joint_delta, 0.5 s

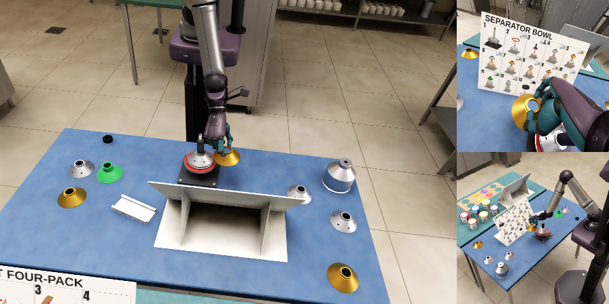R joints -9 49 12 115 18 -28 13, 531 186 171, 8 36 -93, 98 -21 0, 18, tips 17 25 107, 17 69 108, 7 45 63, -10 42 56, -22 41 51. Torso joints 887. Base. Camera 1306 211 893, -73 -2 -68, -9 99 7

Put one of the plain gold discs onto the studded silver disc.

R600349505636475524538485t500506498i501495498m500500499r500501499l501499501 B500500500
